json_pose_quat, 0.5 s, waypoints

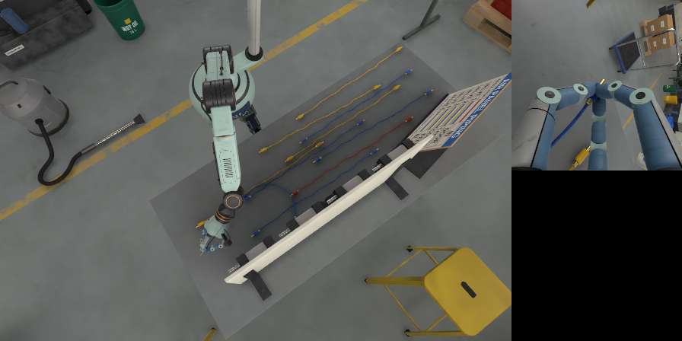R 568 -451 920, 26 -77 -58, -72 -56 42, 6, tips 0 -11 145, 6 4 143, -11 11 146. Base. Camera 844 -285 2083, -35 13 -93, 54 84 -8
{"arm": {"position": [0.568, -0.451, 0.920], "rotation": [0.356, 0.835, -0.307, 0.286], "gripper": 0.006, "thumb": [0.000, -0.011, 0.145], "index": [0.006, 0.004, 0.143], "middle": [-0.011, 0.011, 0.146]}, "base": [0.000, 0.000, 0.000]}

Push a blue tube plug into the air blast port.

{"arm": {"position": [0.570, -0.428, 0.947], "rotation": [0.364, 0.829, -0.206, 0.372], "gripper": 0.000, "thumb": [0.000, -0.008, 0.144], "index": [0.007, 0.005, 0.144], "middle": [-0.010, 0.006, 0.144]}}
